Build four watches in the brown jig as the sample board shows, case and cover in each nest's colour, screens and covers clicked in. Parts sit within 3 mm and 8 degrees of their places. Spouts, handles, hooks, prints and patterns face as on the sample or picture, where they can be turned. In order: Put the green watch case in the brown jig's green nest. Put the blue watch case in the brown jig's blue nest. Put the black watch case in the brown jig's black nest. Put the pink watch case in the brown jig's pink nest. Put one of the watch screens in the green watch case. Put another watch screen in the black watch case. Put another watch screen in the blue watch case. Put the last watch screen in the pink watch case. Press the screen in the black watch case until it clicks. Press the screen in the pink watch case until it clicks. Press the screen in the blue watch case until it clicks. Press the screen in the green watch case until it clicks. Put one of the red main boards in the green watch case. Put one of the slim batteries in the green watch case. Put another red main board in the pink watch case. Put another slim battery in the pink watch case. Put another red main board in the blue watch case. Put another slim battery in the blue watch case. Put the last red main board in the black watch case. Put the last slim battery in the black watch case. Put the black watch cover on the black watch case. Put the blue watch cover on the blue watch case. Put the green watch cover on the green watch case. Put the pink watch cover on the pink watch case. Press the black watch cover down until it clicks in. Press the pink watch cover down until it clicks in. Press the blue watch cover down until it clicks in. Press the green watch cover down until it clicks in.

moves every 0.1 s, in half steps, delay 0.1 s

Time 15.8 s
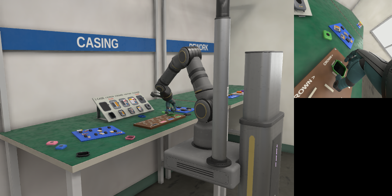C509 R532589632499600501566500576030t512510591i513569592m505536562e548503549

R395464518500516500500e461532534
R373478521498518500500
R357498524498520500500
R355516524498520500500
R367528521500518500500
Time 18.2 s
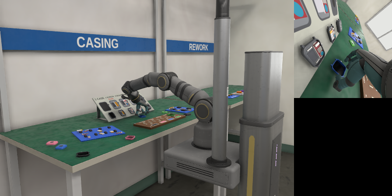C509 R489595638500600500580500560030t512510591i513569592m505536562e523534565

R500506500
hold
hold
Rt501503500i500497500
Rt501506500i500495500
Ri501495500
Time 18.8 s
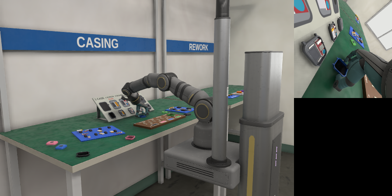C509 R489596638500600500580500560026t513513591i513567592m505536562e523534565

Ri501495500
Ri501495500
Rt500498500i500499500
Rt500499499i500499499m500500498
Rt500500499
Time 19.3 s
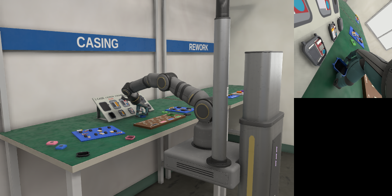C509 R489596638500600500580500560023t513514591i514563592m505536562e523534565

Rt500503499i500497499m500500497
Ri500498500
Rm500500498
Ri500498500m500500498
hold
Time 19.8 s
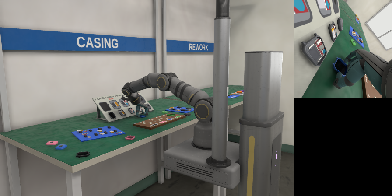C509 R489596638500600500580500560022t513515590i514563592m505537559e523534565

R502496500
R502488500
R506474498
R512460494498498500500
R525448483500494500500
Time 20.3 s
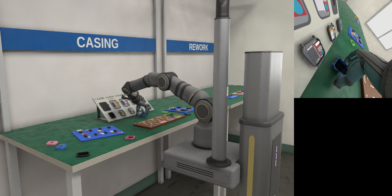C509 R489594638500600500580500560021t513516590i513563592m505537557e523533564

R543442472500490500500
R564446457500486500500
R586458445500482500500
R601480434498480500500
R609504428498480500500
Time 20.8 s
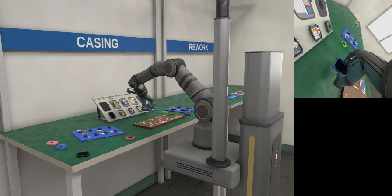C509 R502583630500600501574500568021t513516590i513563592m505537557e535512554

R605522430498480500500
R592532436498482500500
R572532451498486498500t500502500i500497499
R551526466498490498500
R531516479
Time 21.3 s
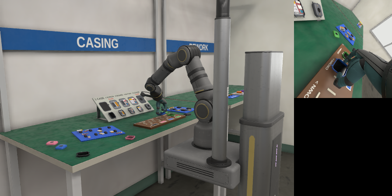C509 R519588619499600500566500575021t513516590i514562591m505537557e545502544

hold
hold
hold
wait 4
R500506502502502510500
R502512504503504518500
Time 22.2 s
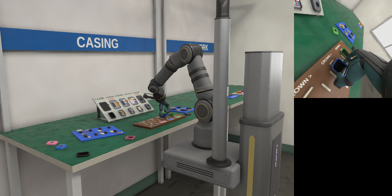C509 R522589617500600500564500577021t513516591i514562591m505537557e547501542

R502514504503504520500
R502512502503504514500
R500510502
hold
R500504502500500502500
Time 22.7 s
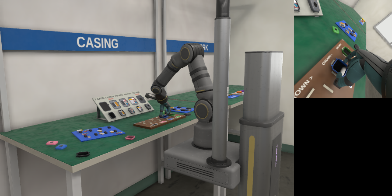C509 R522592617490600501566505575021t513516591i514562591m505537557e549500541

hold
hold
hold
R500500500
R500500498
hold
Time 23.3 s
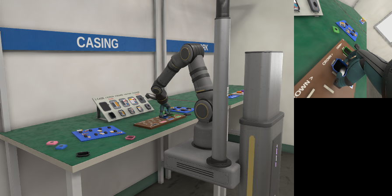C509 R522592617489599501566506575021t513516591i514562591m505537557e549500542

hold
hold
R500500502
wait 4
Rt500501500i500499500
Rt501500500i500499500
Rt500499500i500501500
Rt500498500i500502500
Rt499497500i499503500
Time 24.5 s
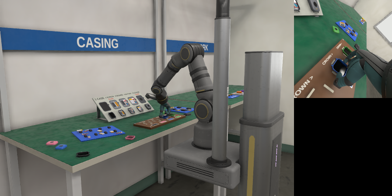C509 R522592617489599501566506575021t514515591i514562591m505537557e549500541

Rt499496500i500503500
Rt498496500i499504500m500500502
Rt499498500m500500504
Rt501499500
Rt501500500i500501500m500500503
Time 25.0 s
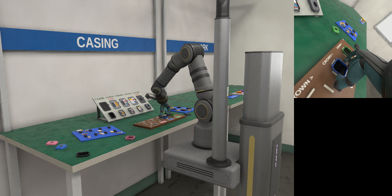C509 R522592617489599501566506575028t512511591i513567591m505536560e549500542

hold
hold
R500494502i500501500
R498484500
R494470492500498500500
R485458481500496498500
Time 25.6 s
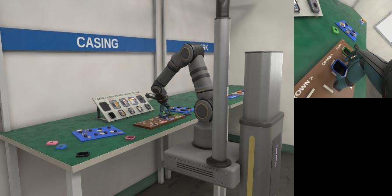C509 R522590617489599501566506575029t513511591i513568591m505536562e549500541

R472450457500490498500
R455448436502486498500
R438450406502480498500
R423454387502476498500
R415468371500472496500
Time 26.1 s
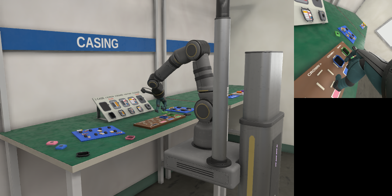C509 R514581606490600502559504581029t513511591i513568591m505536562e553497534

R408480364500470496500
R406492362500470496500
R406496360502470496500
R406500360500470496500
R406500360500470496500
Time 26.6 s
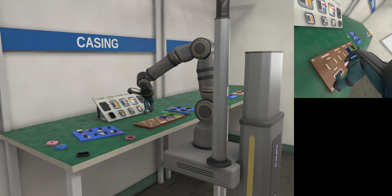C509 R497577577493600502541501591029t513511591i513568591m505536562e557496526

R406500360500470498500
R406500360500470498500
R408500360500470498500
R408500362500470496500
R408500362500470496500
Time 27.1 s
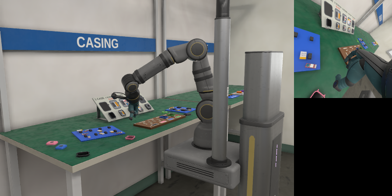C509 R476577545495600501519500598029t513511591i513568591m505536562e547498524

R406500362500470498500e418530499
R406502360498468498500
R406504362498470498500
R408512362498470498500
R408520362500470498500
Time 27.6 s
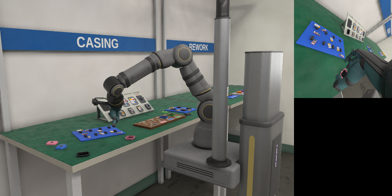C509 R458578516498600500498500600029t513511591i513568591m505536562e529506522

R408532364500470498500
R411540367500470498500
R421544383498474498500
R434542403498478500500
R453534432498484500500
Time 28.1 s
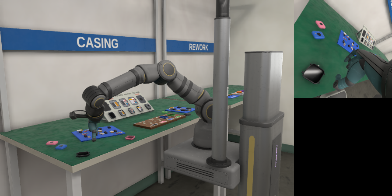C509 R441586490501600500479500598029t513511591i513568591m505536562e513523509

R468524453500488502500
R481512477
hold
hold
hold
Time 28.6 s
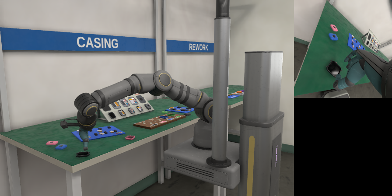C509 R437589483500600500474500597029t513511591i513568591m505536562e510529504

hold
hold
hold
R502498504
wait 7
R498510500500498500500
R496520498
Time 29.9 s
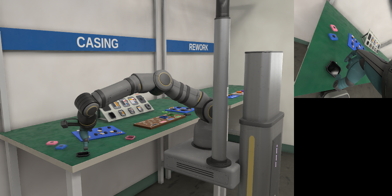C509 R437589484500600500474500597029t513511591i513568591m505536562e510529504

R496530498500496498500
R496532498
R498526500
R498520500
R500512502
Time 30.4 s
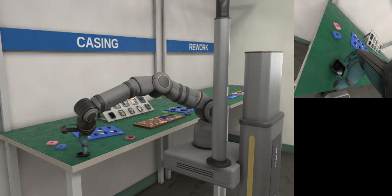C509 R436594483501600500472500596029t513511591i513568591m505536562e509532503

hold
hold
hold
Rt500503500i500497500
Rt501506500i501495500
hold
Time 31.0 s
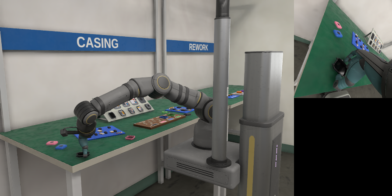C509 R436596483501600500472500596026t513513591i513566591m505536562e509532503

Ri501495500
Ri500495500
Rt500499499i500498499
Rm500500498
Rt500502499i501498499m500500497
Ri500498500
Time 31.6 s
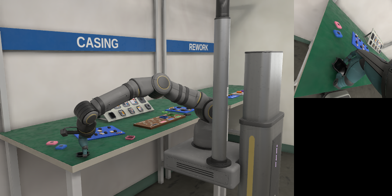C509 R436596483501600500472500596023t514514590i514562591m505536561e509532503

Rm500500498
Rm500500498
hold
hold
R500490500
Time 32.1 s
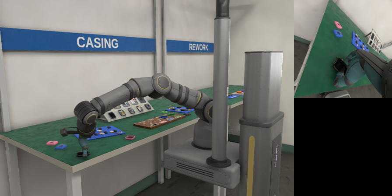C509 R436596483501600500472500596021t514515590i514563591m505536558e509532503

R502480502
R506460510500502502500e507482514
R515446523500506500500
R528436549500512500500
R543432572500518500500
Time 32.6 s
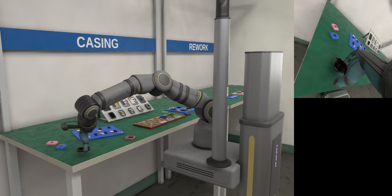C509 R437590485500600500474500596021t514515590i514563591m505536558e510530505

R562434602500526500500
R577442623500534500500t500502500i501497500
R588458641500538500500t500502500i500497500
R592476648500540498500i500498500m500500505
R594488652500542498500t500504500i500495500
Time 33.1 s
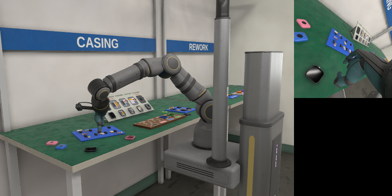C509 R450578507499600500493500600018t514517590i514559591m505536558e520513517

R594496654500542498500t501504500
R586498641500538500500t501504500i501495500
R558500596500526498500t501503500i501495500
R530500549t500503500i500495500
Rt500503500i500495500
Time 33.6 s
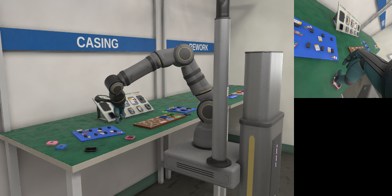C509 R466577534500600500519500598009t515523590i515552591m505536562e535502525

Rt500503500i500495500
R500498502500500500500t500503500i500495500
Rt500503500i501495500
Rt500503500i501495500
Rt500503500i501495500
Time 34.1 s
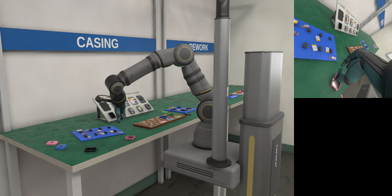C509 R466577534500600500519500598002t515527590i516546592m505536562e535502525

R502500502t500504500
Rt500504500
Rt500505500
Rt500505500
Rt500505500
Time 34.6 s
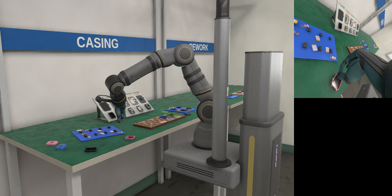C509 R467577534500600500519500598000t515532591i516542592m505536562e535502525

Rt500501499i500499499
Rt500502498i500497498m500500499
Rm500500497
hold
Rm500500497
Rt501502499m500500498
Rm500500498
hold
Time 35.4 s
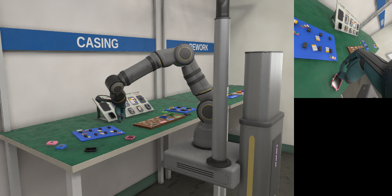C509 R467577534500600500519500598000t515533590i516542592m505537558e535502525

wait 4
R494502494500498500500t500499500i500501500
R487506482500496500500t499491502i499512501m500500502
R472512461500492500500t498480501i497523500m500501503
R460516440500486500500t497479501i497525500
R442516412500480500500t499485499m500500503
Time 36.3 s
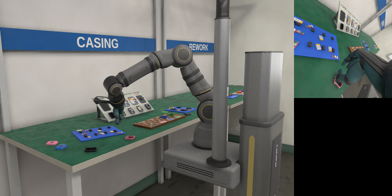C509 R464579531500600500516500599013t513521592i514557592m505537560e534503525

R430516393500476500500i499508499
R421518381500474500500t500497499
R419524379498474502500
R426530391498476502500t500499500
R438532406498478502500
